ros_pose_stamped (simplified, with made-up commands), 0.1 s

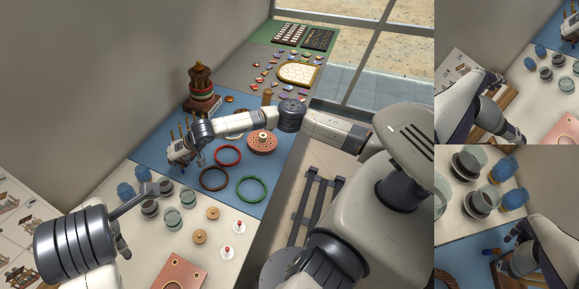R 649 169 66, 20 -14 -97, 56 83 0, 20, tips 15 22 124, 15 71 125, 6 43 74, -10 40 66, -21 39 60. L 411 471 329, 0 0 -100, -100 0 0, 96, tips 15 12 123, 21 -106 124, 4 -106 125, -13 -107 122, -28 -104 102. Base. Camera 122 426 792, 51 -44 -74, -68 -73 -3
right_pose: {position: {x: 0.6490, y: 0.1691, z: 0.0659}, orientation: {x: 0.292, y: 0.948, z: -0.038, w: 0.119}}
right_gripper: {position: 0.0199}
right_thumb: {thumb_x: 0.0150, thumb_y: 0.0223, thumb_z: 0.1240}
right_index: {index_x: 0.0153, index_y: 0.0711, index_z: 0.1253}
right_middle: {middle_x: 0.0064, middle_y: 0.0434, middle_z: 0.0744}
right_ring: {ring_x: -0.0100, ring_y: 0.0400, ring_z: 0.0664}
right_little: {little_x: -0.0209, little_y: 0.0392, little_z: 0.0595}
left_pose: {position: {x: 0.4110, y: 0.4709, z: 0.3294}, orientation: {x: -0.707, y: 0.707, z: 0.000, w: 0.000}}
left_gripper: {position: 0.0960}
left_thumb: {thumb_x: 0.0150, thumb_y: 0.0120, thumb_z: 0.1231}
left_index: {index_x: 0.0211, index_y: -0.1056, index_z: 0.1242}
left_middle: {middle_x: 0.0040, middle_y: -0.1062, middle_z: 0.1253}
left_ring: {ring_x: -0.0126, ring_y: -0.1069, ring_z: 0.1215}
left_little: {little_x: -0.0282, little_y: -0.1044, little_z: 0.1022}
base: {forward: 0.0000, left: 0.0000, turn_left: 0.000}

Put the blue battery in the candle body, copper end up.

right_pose: {position: {x: 0.6494, y: 0.1682, z: 0.0551}, orientation: {x: 0.292, y: 0.948, z: -0.037, w: 0.119}}
right_gripper: {position: 0.0153}
right_thumb: {thumb_x: 0.0150, thumb_y: 0.0257, thumb_z: 0.1240}
right_index: {index_x: 0.0153, index_y: 0.0672, index_z: 0.1252}
right_middle: {middle_x: 0.0064, middle_y: 0.0434, middle_z: 0.0746}
right_ring: {ring_x: -0.0100, ring_y: 0.0400, ring_z: 0.0665}
right_little: {little_x: -0.0214, little_y: 0.0384, little_z: 0.0595}
left_pose: {position: {x: 0.4111, y: 0.4707, z: 0.3294}, orientation: {x: -0.707, y: 0.707, z: 0.000, w: 0.000}}
base: {forward: 0.0000, left: 0.0001, turn_left: 0.000}
